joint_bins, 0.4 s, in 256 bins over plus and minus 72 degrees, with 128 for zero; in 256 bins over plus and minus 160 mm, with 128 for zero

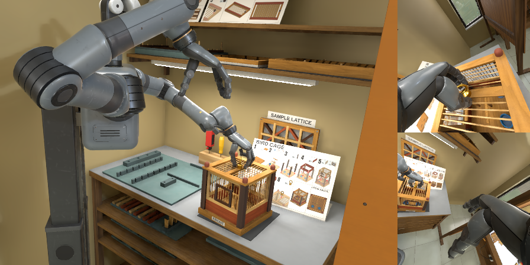R joints 98 139 -52 139 -58 81 -149, 301 -241 1441, 0 0 -100, 100 0 0, 96, tips 17 -13 122, 29 106 123, 6 107 125, -18 107 121. L joints 51 63 -72 116 40 -48 49, 565 103 1077, 1 0 -100, -87 50 -1, 31, tips 16 -23 124, 26 -70 125, 6 -72 125, -13 -40 66. Torso joints 858. Camera 94 -1092 1588, 22 93 -29, 98 -21 6

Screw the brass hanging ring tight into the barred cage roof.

128 128 128 128 128 128 128 255 128 128 128 128 128 128 128 128 128 128 128 128 128 128 128 128 128 128 128 52 128 124 128 128 133 128 128 134 128 128 128 128 128
